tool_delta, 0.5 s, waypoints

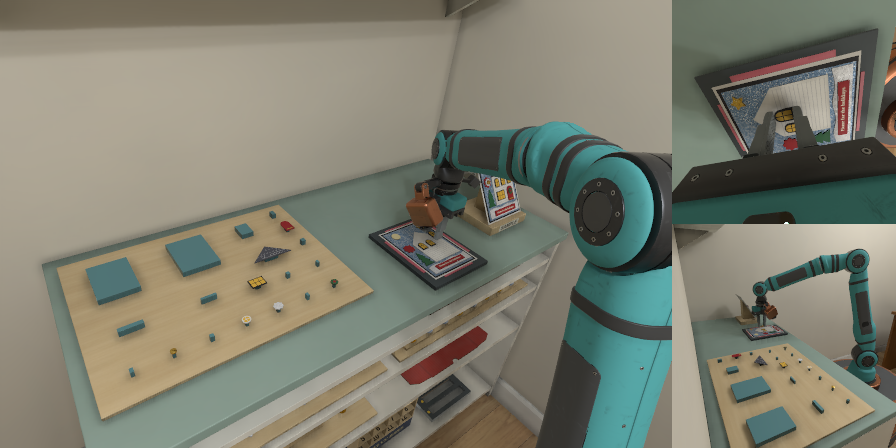R 294 587 889, -1 100 0, 58 0 -81, 25. Camera 1417, 4 55 83, 100 -8 0

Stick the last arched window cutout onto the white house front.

R518504504500501499496
